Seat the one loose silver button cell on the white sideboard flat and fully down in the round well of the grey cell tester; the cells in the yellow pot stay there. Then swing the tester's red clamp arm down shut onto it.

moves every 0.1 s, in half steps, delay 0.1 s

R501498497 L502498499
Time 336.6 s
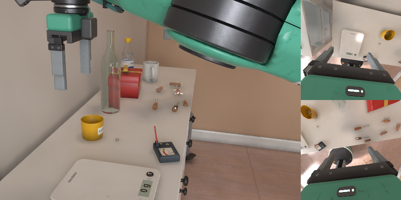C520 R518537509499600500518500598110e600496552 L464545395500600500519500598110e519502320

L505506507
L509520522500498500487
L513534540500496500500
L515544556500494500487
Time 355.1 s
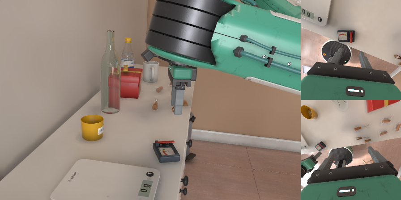C520 R518537509500600500518500598110e600496552 L522578443500600500495500600055e514511351

done
